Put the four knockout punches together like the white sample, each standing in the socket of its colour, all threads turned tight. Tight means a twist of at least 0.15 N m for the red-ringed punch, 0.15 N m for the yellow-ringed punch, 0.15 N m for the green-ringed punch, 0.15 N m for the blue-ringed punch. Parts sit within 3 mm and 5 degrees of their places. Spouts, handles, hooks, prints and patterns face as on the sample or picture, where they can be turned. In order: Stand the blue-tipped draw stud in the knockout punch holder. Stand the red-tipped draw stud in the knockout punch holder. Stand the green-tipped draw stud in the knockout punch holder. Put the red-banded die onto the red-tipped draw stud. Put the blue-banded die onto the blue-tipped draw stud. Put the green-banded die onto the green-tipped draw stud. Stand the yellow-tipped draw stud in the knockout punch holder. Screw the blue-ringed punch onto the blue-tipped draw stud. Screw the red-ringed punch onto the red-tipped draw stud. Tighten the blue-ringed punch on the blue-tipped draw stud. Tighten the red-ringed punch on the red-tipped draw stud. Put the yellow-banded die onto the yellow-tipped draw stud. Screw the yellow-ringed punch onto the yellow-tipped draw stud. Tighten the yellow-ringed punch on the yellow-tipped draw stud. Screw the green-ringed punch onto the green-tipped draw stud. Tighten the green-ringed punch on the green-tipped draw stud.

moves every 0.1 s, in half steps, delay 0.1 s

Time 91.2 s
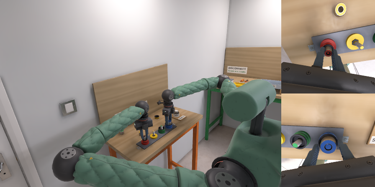C520 R540659515500600500544500590053e659600557 L493659471500600501597500523021e427607364

R501496496500470500500 L500498497499532502500
R500496497 L500496497
hold
hold
R501498498502500501460 L500496497500498500510
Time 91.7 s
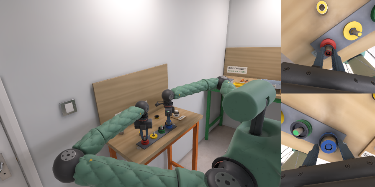C520 R540659514500600500514500599053e658603558 L493659471500600500600500491021e427608364

R501498498502500501460
R500496497500500500460
R501496496500500500490
R501496496500520500490e490498500 L501498498499478502500
R501498496500552500490 L501498498500438500500
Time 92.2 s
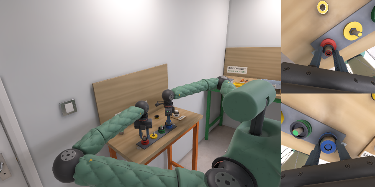C520 R540659515499600500515500599043e658602558 L493659471500600500600500494031e427608364

R501498496498580499500e491488498 L502496497500410500500e503490502
R501498496498600499500 L501498496500396500500
R501498496500608500500e490484497 L500498497500392500500e503486502
R501498496500612500500 L500498497500388500500
R501498496498612499500e491484496 L501496498500388500500e504482505
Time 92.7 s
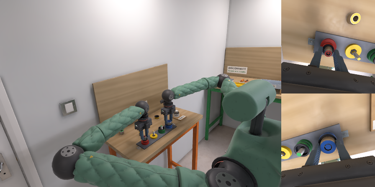C520 R540659515500600501584500554043e659598557 L493659471500600500566500575031e427604364

R501496496498610499500 L501498498500392500500
R499496494500612500500e491484496 L500496497502390501500e505484504
R499496494500612500500 L500496497502390501500
R499498494499614502500e494482495 L501496498500388500500e505482504
R499498494499612502500 L501498498500390500500
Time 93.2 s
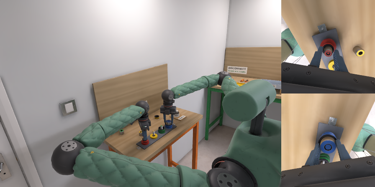C520 R540659515501600501589500455043e658593555 L493659471500600500469500595031e429598363

R501498496499610502500e494482495 L500498497500390500500e506480502
R499498494499610502500 L500498497500390500500
R499496494500610500500e489480494 L500496497502392501500e506480505
R498496496498612499500 L501498498502392501500
R498496496497612500500e490480493 L501496498500390500500e508478506
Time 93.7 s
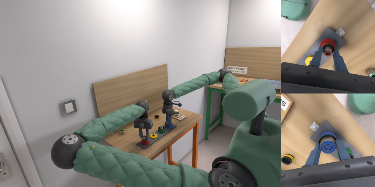C520 R540659515500600501506501400043e659586553 L493659471500600500402500521031e431591363

R499498494499612502500 L500498497500390500500
R499498494500610500500e490476490 L500496497500392500500e508476506
R499496494500612500500 L500498497500390500500
R498496496499610502500e489476492 L500496497502390501500e511476506
R498496496499610502500 L501498496502390501500
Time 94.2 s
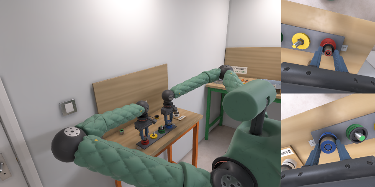C520 R540659515500600501416501445043e658579550 L493659471500600500433500426031e433584362

R498496496499612502500e488474489 L501496496500390500500e512474507
R498496496499612502500 L501498498500390500500
R498496496499606502500e487472488 L500496500500392500500e516472509
R500496497499594502500 L501498498500400500500
R500496497500568500500 L500498497500422500500
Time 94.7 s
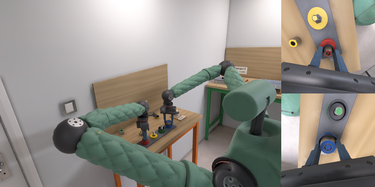C520 R540659515500600500409500542043e657570546 L493659471500600500529500404031e437575362

R500496497500532500500 L500496497500464500500
L500498497500492500500
hold
hold
R500496497500500500510 L501496498500500500469
hold
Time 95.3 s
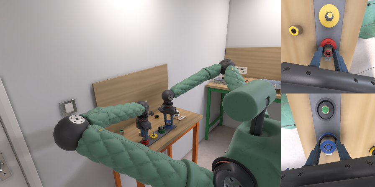C520 R540660515500600500421500561043e657568545 L493659471500600500552500415031e438572362

hold
hold
R501498498500480500500 L500498497500514500500
R501498498500446500500e494520511 L500498497500536500500e492514507
R500496497499418502500 L500498497500564500500
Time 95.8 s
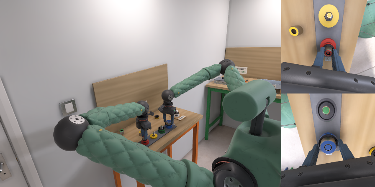C520 R540659514500600500418500557053e657568545 L493659471500600500549500413021e438572362

R501496496499400502500 L501498498500590500500
R501498498502392501500e494536518 L501498498500604500500e484538508
R501498498502388501500 L500498497500610500500
R502498497500392500500e492534517 L501498496501610498500e485536506
R501498496500392500500 L501498496500608500500
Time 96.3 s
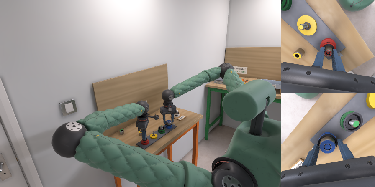C520 R540659515500600500405500468053e659576549 L493659471500600500468500405021e435580362

R500496497500390500500e492532514 L501498496500610500500
R501498498500390500500 L500498497500610500500
R500496497500390500500e490530513 L500498497500610500500e490532510
R501498498500390500500 L500498497500610500500
R500498497500392500500e493528512 L500498497500608500500
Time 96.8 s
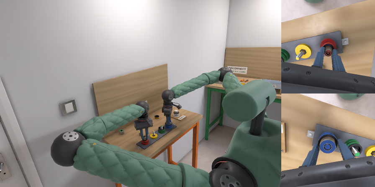C520 R540659514500600500480500402053e659584552 L493659471500600500402500480021e432588362

R500498497500390500500 L500498497499610502500e492530511
R500498497500390500500 L500498497499612502500
R501498498500388500500e493530510 L500498497500612500500e493528510
R501498498500388500500 L500498497500610500500
R500496497500390500500e491526508 L500498497500610500500e493528510
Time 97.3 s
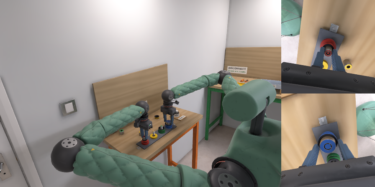C520 R540660515500600500574500433053e659591554 L493659471500600500433500574021e429595363

R500498497500392500500 L500498497500610500500
R501498498500388500500e492524507 L500498497500612500500e494524511
R501498498500388500500 L500498497500612500500
R500496497500390500500e490524507 L500498497500610500500
R500498497500392500500 L500498497500610500500
